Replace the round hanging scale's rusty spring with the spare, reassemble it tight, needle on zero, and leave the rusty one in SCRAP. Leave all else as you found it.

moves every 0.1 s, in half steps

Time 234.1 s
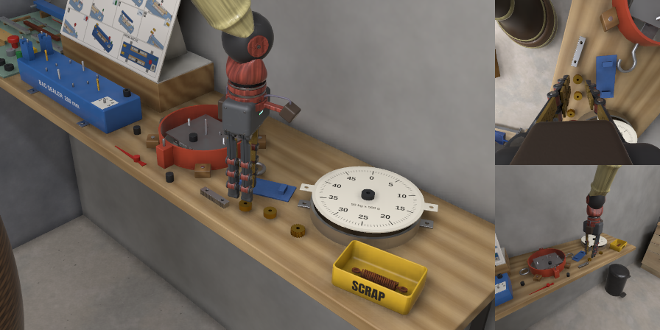C532 R499661491499600500541500591032e437512462

hold
hold
hold
hold
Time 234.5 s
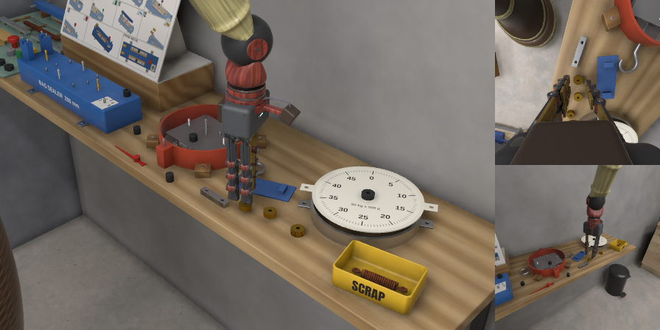C532 R499662491500600500541500591032e438512462

hold
R496496502
hold
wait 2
R497508500
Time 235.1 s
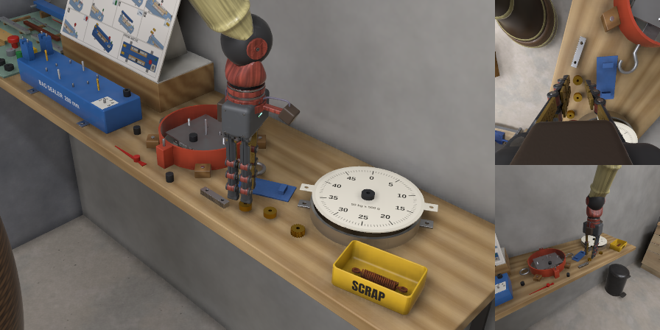C532 R499662491500600500541500591032e437512463

R496520502
R496528502
R497526500
R497520500
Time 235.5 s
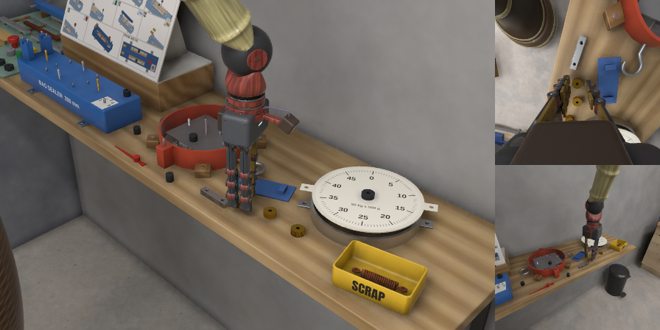C532 R499667491499600500541501591032e440516464

R497512500
R497504500
R497500498
hold
R497496498500500500486
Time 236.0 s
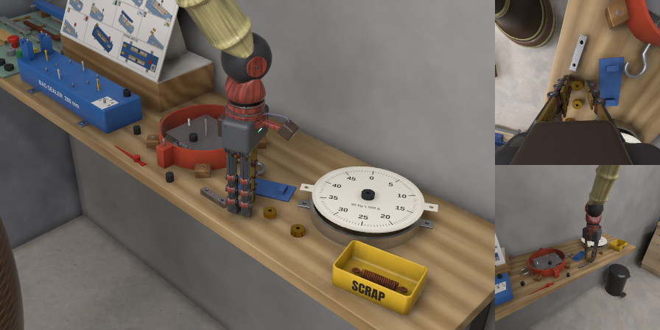C532 R499670491499600500541500591032e440517464

R497496500
hold
hold
hold
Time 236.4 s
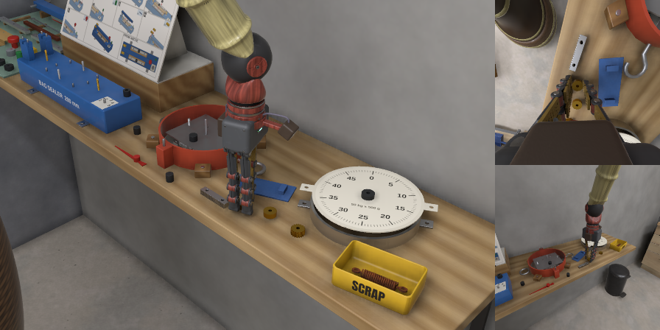C532 R499670491499600500541500591023e440517464

hold
hold
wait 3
R498478499
R496454502500498500500
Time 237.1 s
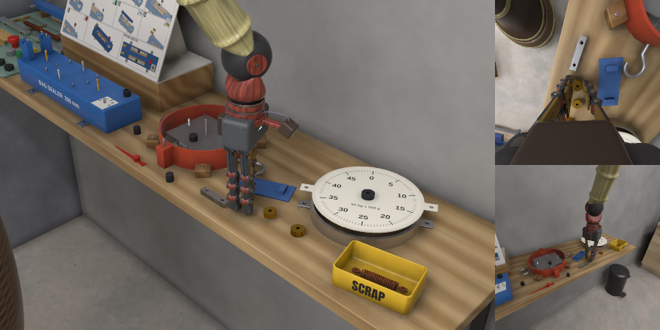C532 R499667491499600500541500591022e440517464

R492424511500488500500
R483408527500476500500
R472416554500464500500
R461438580500456500500
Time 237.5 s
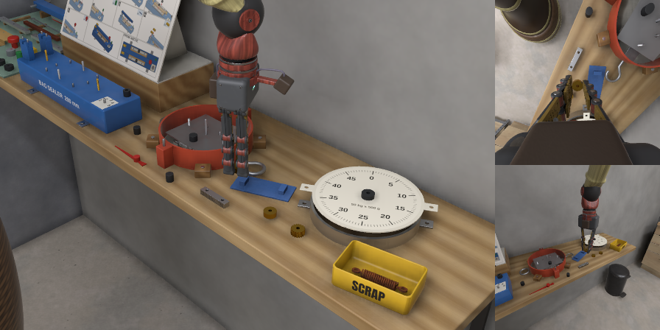C532 R495651499500600500523500597022e432507464

R454468600500452500500
R451486608500450500500
R450496606502450501500
R448496605502450501500
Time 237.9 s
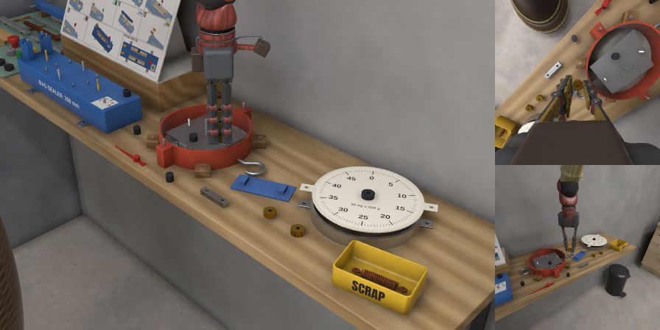C532 R485649521500600499488501599022e426506474

R447496604502450501500
R448496605502450501500
R450498607502452501500
R451500605503454500500
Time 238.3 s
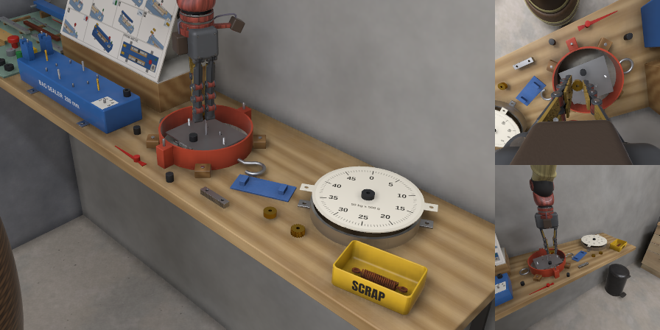C532 R475649543500600499455501589022e421509486

R456502594503462500500
R461508577502472501500
R474518550502486501500
R488526528
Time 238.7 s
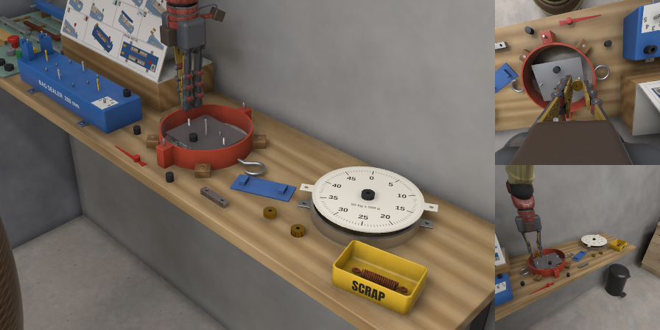C532 R468652558500600499440501580022e418514495

R494528508503500500500
R500524500
R501514496
hold
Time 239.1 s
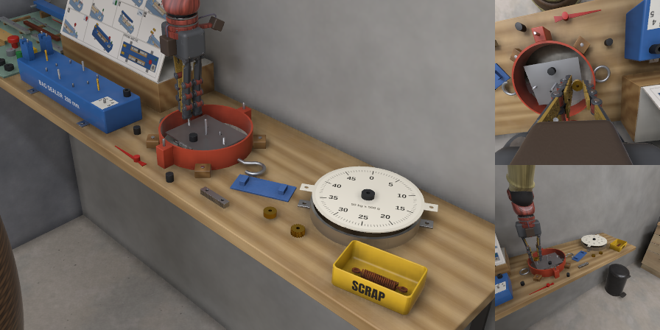C532 R468657559500600500440500580022e418517497

hold
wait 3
R502496497
hold
hold
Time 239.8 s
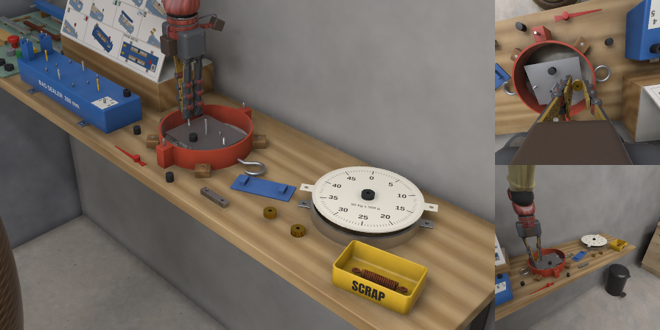C532 R468657559501600500440500580022e419517497

hold
R500498497
R500500497
R500502497
R500506497
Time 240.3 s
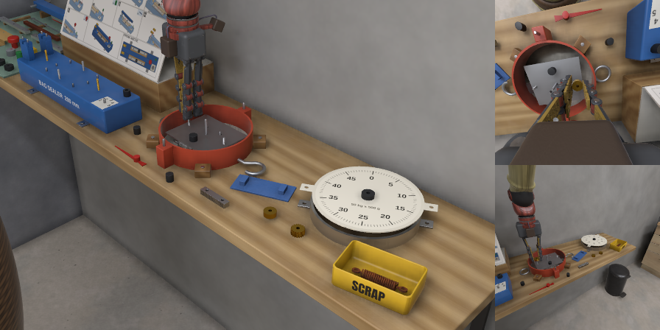C532 R468657559501600500440500580022e419518497

R500508497
R498510496
R500508497
R501510496
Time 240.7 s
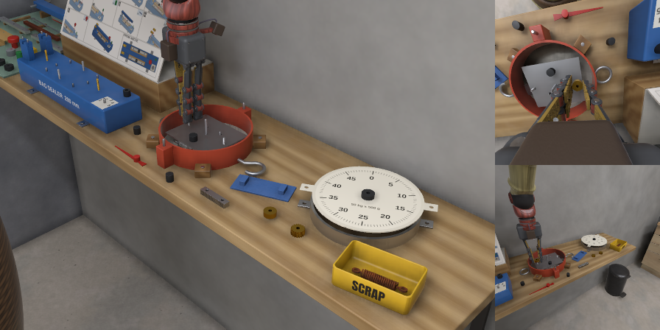C532 R468660559501600500440500580022e419519498

R500510497
R500510497
hold
R500496497
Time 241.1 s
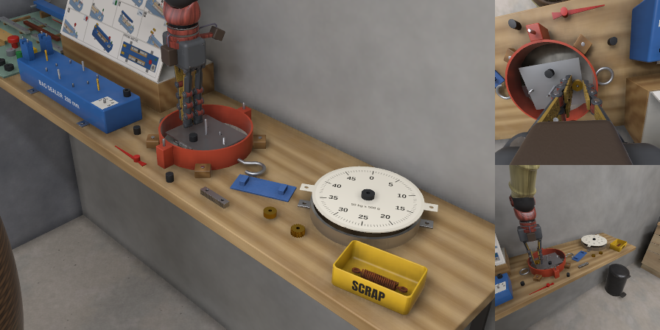C532 R468662559500600500440500580022e420521498

hold
hold
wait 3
R500496497500506500500
R500496497500544500500
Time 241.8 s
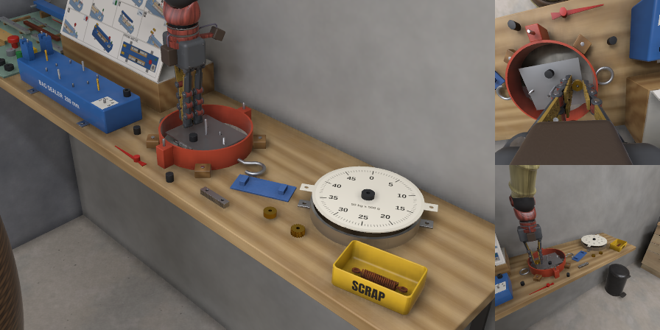C532 R468662559500600500443500582022e420520498

R500498497500588500500
R501498498500612500500
R501498498500616500500
R501498498498616499500
